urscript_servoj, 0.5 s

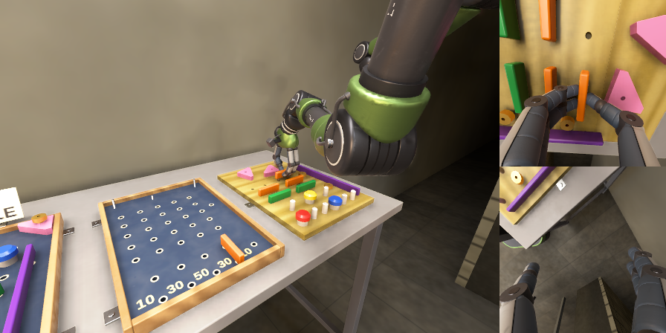R joints -14 73 3 10 -115 15, 686 -52 185, 0 0 -100, 100 0 0, 126, tips 0 -75 146, 12 74 147, -12 74 147. L joints -1 13 86 -23 -65 -143, 609 253 32, 0 0 -100, 84 54 0, 6, tips 0 11 144, 12 -12 146, -12 -12 146. Torso joints 723. Base. Camera -129 412 336, 93 -5 -36, -5 -100 0
servoj([-0.2455, 1.2808, 0.0509, 0.1723, -2.0092, 0.2642]) # right
rq_move(0) # right
set_thumb([0.000, -0.075, 0.146]) # right
set_index([0.012, 0.074, 0.147]) # right
set_middle([-0.012, 0.074, 0.147]) # right
servoj([-0.0126, 0.2255, 1.4970, -0.3987, -1.1367, -2.5019]) # left
rq_move(243) # left
set_thumb([0.000, 0.011, 0.144]) # left
set_index([0.012, -0.012, 0.146]) # left
set_middle([-0.012, -0.012, 0.146]) # left
set_torso([0.723])
set_base([0.000, 0.000, 0.0000])

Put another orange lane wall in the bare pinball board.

servoj([-0.2459, 1.2845, 0.0437, 0.1720, -2.0054, 0.2638]) # right
servoj([0.0242, 0.1454, 1.7536, -0.4478, -1.3635, -2.4393]) # left
rq_move(255) # left
set_thumb([0.000, -0.008, 0.133]) # left
set_index([0.012, 0.005, 0.138]) # left
set_middle([-0.012, 0.006, 0.138]) # left
set_base([0.000, 0.000, -0.0002])
